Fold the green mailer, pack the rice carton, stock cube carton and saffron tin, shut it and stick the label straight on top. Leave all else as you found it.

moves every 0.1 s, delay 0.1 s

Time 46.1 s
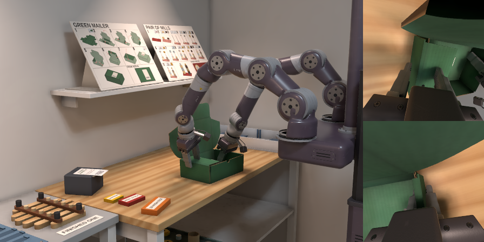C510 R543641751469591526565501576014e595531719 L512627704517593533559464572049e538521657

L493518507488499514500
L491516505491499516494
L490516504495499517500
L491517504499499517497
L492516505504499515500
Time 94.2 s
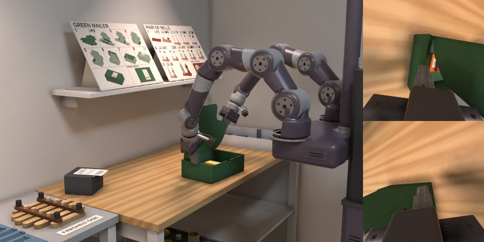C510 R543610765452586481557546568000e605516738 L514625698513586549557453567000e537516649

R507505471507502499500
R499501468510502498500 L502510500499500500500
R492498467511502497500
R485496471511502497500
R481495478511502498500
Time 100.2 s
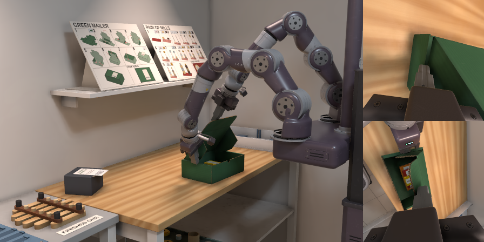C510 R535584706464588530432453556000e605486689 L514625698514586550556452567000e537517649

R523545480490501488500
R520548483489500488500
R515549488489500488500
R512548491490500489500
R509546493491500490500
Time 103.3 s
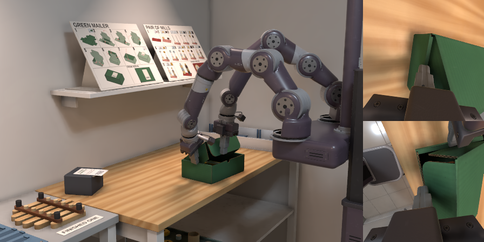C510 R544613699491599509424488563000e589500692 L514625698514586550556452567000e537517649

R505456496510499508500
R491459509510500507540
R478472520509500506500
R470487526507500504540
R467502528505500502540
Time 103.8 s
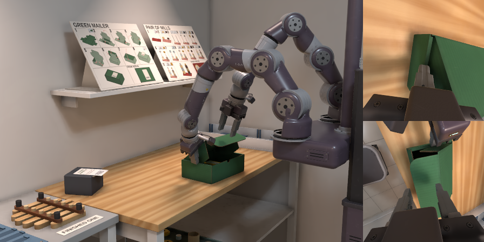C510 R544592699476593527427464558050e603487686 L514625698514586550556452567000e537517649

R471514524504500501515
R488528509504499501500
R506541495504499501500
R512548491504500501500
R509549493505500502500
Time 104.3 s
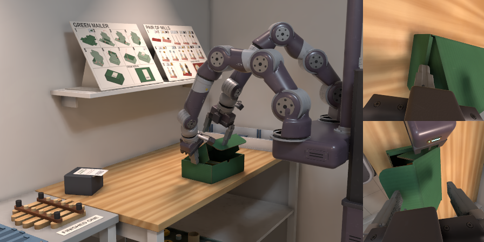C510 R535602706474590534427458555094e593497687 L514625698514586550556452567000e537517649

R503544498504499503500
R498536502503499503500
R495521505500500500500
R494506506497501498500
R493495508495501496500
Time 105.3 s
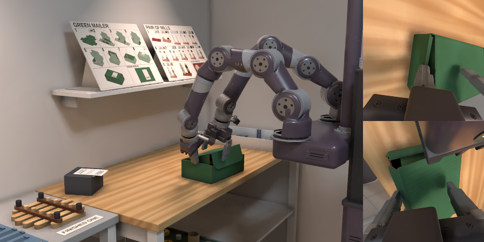C510 R533617708484596524425472560094e584507692 L514625698514585550556452567000e537517649

R486491510487501494500
R488498508489500496500
R492500505493500498500
hold
hold
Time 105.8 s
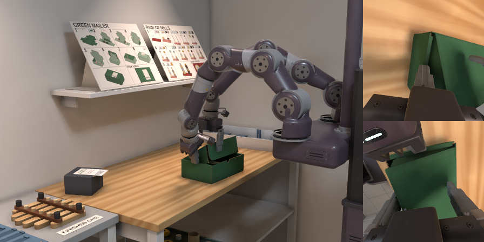C510 R528613712497600503423495564094e582512701 L514625698514586550556452567000e537517649

R497500501
R497501501
R497505501
R498509500499500500500
R499512500
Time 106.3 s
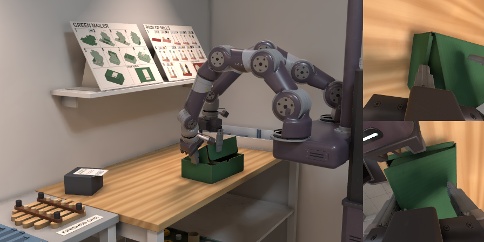C510 R528613712497600503423496564094e581512701 L514625698514586550556452567000e537517649

R499514500
R499512500502501504500
R498510501505501506500
R497506502504500505500
hold
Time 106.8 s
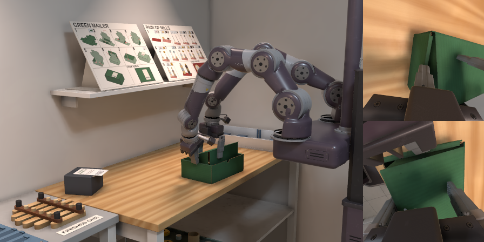C510 R529620711494600505423492564094e580514701 L514625698514586550556452567000e537517649

hold
R502500497499501499500
R507501492498501498500
R509503491498500498500
R508505492497500497500
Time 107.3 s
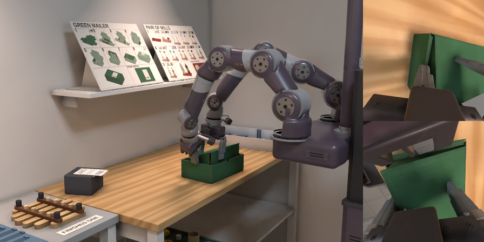C510 R531620710494600505423492564094e581513700 L514625698514586550556452567000e537517649

R508507492496500495500
R506508494495500495500
R503508497
R502509499
R501509500
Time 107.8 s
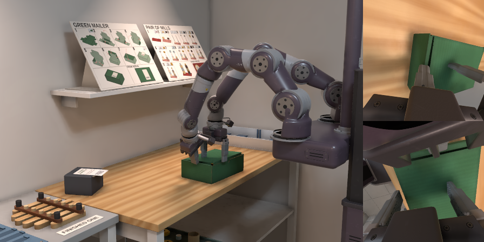C510 R534623707499600501423498564094e580515700 L514625698514586550556452567000e537517649

R501508500
hold
hold
R504486501 L502492499
R509468505498500497492 L503475496498501501500
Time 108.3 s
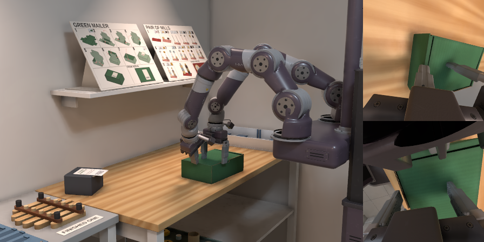C510 R534624707497600502423497564094e579516700 L514625698514586550556452567000e537517649

R523468514 L505470486498506503500
R540481521499500500485 L509479472498511505500
R546490526 L510487466498514505500
R546493528500500499493 L509492464497516505500
R544494528 L508495463496516505500
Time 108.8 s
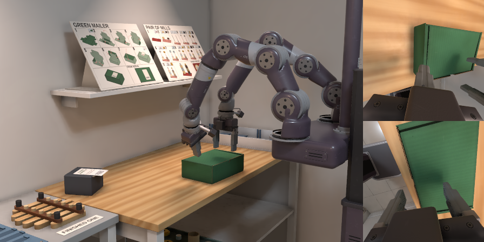C510 R548613716499600500423499564079e590502705 L517614688516588545568457560000e541506642

R545495528500500499492 L509495462496515505500
R546494528 L510494461496515505500
R546494527501500500493 L510493462497516505500
R545494527 L510493462497516505500
R545494527501501500493 L509494464496514505500
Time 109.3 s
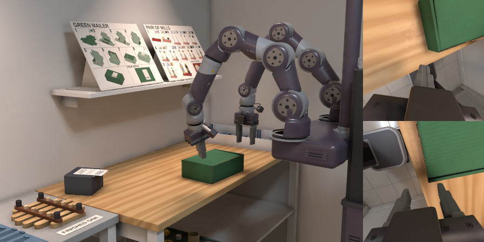C510 R572611731499600499423500564057e603494715 L521611668519592536586467539000e545499633

R545494528 L505497478497509503500
R542494526501500499500 L502499492
R526497516
R510499506
hold
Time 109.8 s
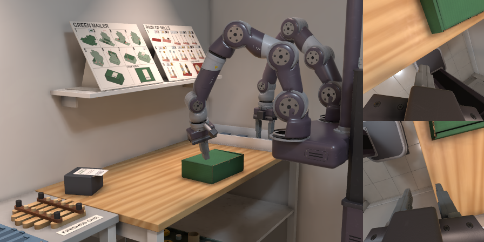C510 R592608744499600500423500564050e616490722 L524609659519593530592472528000e547496629

hold
hold
hold
R501499499
R502499499 L501500500
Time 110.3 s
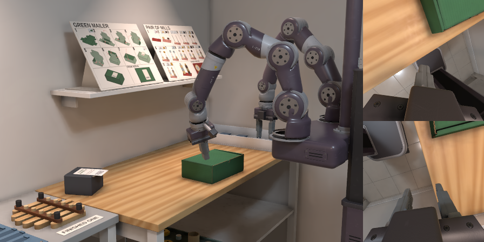C510 R593608745500600500423500564050e616490722 L523609658519594530592472528000e547496629

L501500500
hold
hold
B496503498
B487510493
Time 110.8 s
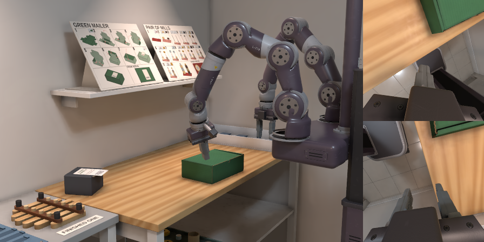C510 R593608744500600500423500564050e616489722 L524609659519594530592472528000e547496629

B474519487
B465526483
R502496493 B463528482
B468524484
B477516489
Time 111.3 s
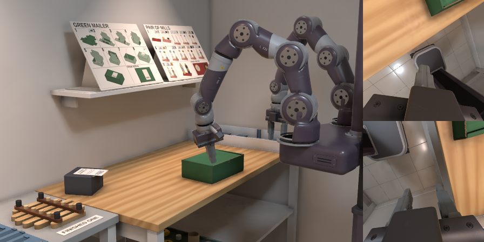C510 R604607726499600501427499568050e624489705 L530609644521593529593472523000e551496616

B491507495
hold
hold
hold
hold
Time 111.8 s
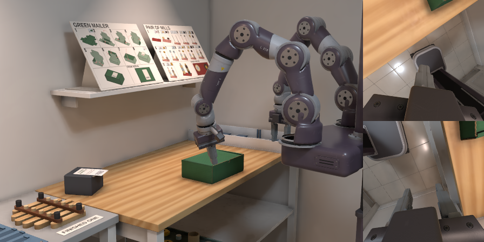C510 R605608724500600500428500569050e627489699 L530610643521594528594472522000e552496611

hold
hold
hold
L498500501500500501510
L486500503499502508506
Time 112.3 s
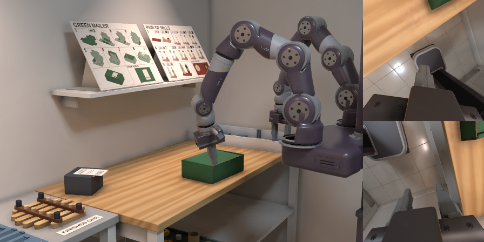C510 R605608723500600500428500569050e627489699 L530609642521594528594472521000e552496611

L473500504498504515500
L467501505498505518506
L466501506498505519507
L465501506497505520500
L465502506497504520503
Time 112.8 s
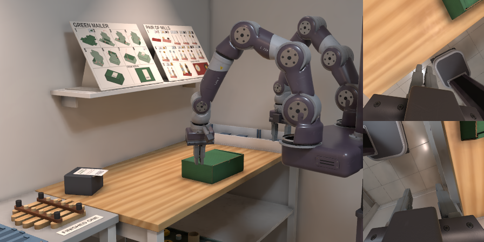C510 R605608723500600500428500569050e627489699 L514610645496597524599501514008e552497613

L466502506498504519500
R501499499 L466501506498505519503
L466501505497506519500
L466501505497506519503
L465501506498505519500
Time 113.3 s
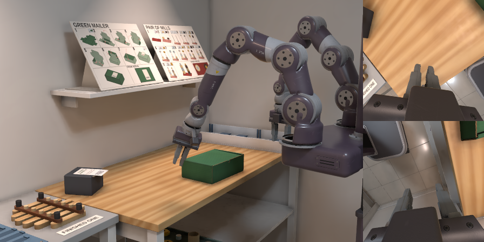C510 R605608723500600500428500569050e627489699 L495612648465591521594535503017e550501617

L465501506498505519503
L466501506497506520500
L466501505497506520503
L466501505497506519500
L466502505497506519500
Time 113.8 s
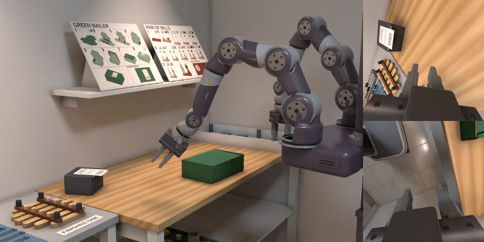C510 R605608723500600500428500569050e627489699 L475613652438575522575565491023e543509621

L466502505497506519500
L466502505498506518505
L466501505501506516500
L466501505504506514503
L466501505505506513500
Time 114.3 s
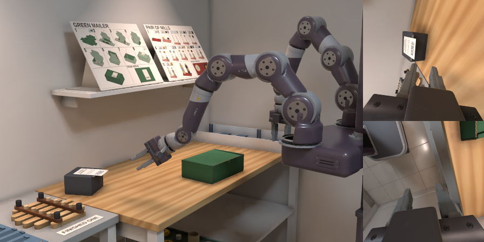C510 R605608723500600500428500569050e627489699 L456615655420553529550585482031e535523623

L467501505505506512503
L467502505505506512500
L469501505505505512500
L482501502504503508500
L495499499
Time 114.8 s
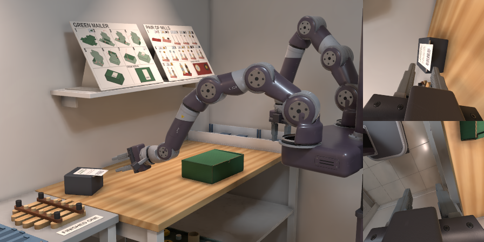C510 R605608723500600500428500569050e627489699 L438616658415532541529595486034e526540620

hold
hold
L490512507
L479523513
L479520513
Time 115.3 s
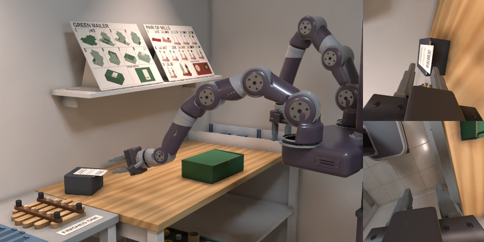C510 R606608723500600500428500569050e627489699 L434620660415531542528595487034e525546620

L483510510
L486504508
L488501507
L493499504
hold
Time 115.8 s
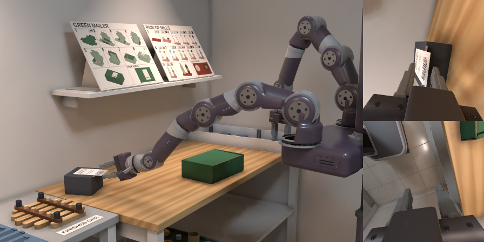C510 R605608723500600500428500569050e627489699 L424625665415531542528595487034e522560622

hold
L501499499500500500466
hold
hold
hold
L502498500
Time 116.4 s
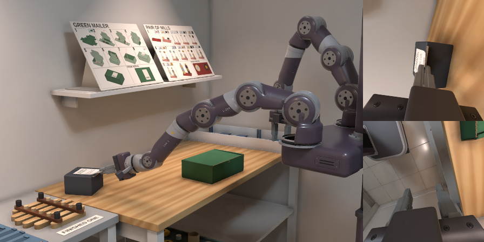C510 R605608723500600500428500569050e627489699 L424624665415531542528595488001e522561622

L504491499
L508482497
L516475496
L523471495
L528471494
